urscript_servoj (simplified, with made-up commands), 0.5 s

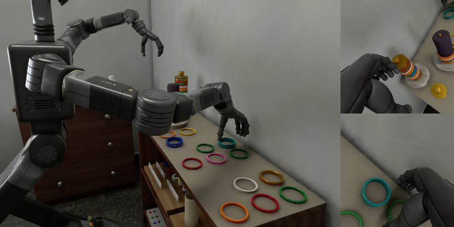R joints 76 41 -77 76 -115 52 -152, 637 -225 67, -1 7 -100, 98 20 0, 89, tips 15 -5 124, 21 98 125, 4 98 125, -13 99 121, -28 98 106. L joints 145 65 -124 96 113 -65 -4, 485 331 332, 0 0 -100, -86 51 0, 67, tips 15 -6 124, 21 -88 125, 4 -88 125, -13 -88 121, -27 -90 108. Torso joints 269. Base. Camera 119 -982 475, 32 89 -34, 94 -34 -1
right: servoj([1.3302, 0.7228, -1.3492, 1.3292, -2.0149, 0.9140, -2.6503])
right: rq_move(20)
right: set_thumb([0.015, -0.005, 0.124])
right: set_index([0.021, 0.098, 0.125])
right: set_middle([0.004, 0.098, 0.125])
right: set_ring([-0.013, 0.099, 0.121])
right: set_little([-0.028, 0.098, 0.106])
left: servoj([2.5302, 1.1416, -2.1656, 1.6830, 1.9795, -1.1303, -0.0639])
left: rq_move(77)
left: set_thumb([0.015, -0.006, 0.124])
left: set_index([0.021, -0.088, 0.125])
left: set_middle([0.004, -0.088, 0.125])
left: set_ring([-0.013, -0.088, 0.121])
left: set_little([-0.027, -0.090, 0.108])
set_torso([0.269])
set_base([0.000, 0.000, 0.0000])

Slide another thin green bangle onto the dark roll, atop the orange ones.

right: servoj([1.3154, 0.7196, -1.3579, 1.1748, -1.9668, 0.8560, -2.8381])
right: set_middle([0.004, 0.099, 0.125])
right: set_ring([-0.013, 0.099, 0.122])
right: set_little([-0.028, 0.099, 0.105])
left: rq_move(76)
left: set_index([0.022, -0.088, 0.125])
set_base([0.000, 0.000, -0.0001])
